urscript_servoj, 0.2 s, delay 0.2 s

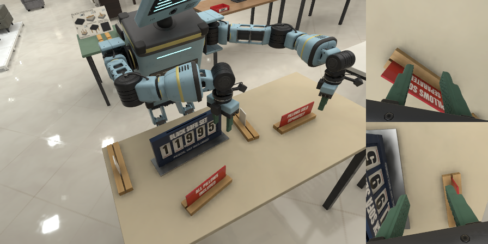R joints 117 6 -88 73 -85 94 -38, 524 10 227, 0 0 -100, 96 26 0, 54. L joints 107 52 -87 57 88 -89 -150, 581 496 146, 0 0 -100, 42 -91 0, 40. Torso joints 455. Base. Camera 1041 -327 811, -70 25 -67, 43 90 -12
servoj([2.0377, 0.1102, -1.5414, 1.2752, -1.4830, 1.6432, -0.6685]) # right
rq_move(130) # right
servoj([1.8614, 0.9062, -1.5099, 1.0004, 1.5327, -1.5577, -2.6171]) # left
rq_move(162) # left
set_torso([0.455])
set_base([0.000, 0.000, 0.0000])

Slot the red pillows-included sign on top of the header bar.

servoj([2.0381, 0.1115, -1.5410, 1.2770, -1.4833, 1.6427, -0.6676]) # right
servoj([1.8614, 0.9077, -1.5102, 1.0032, 1.5320, -1.5571, -2.6156]) # left
set_base([0.000, 0.000, -0.0001])
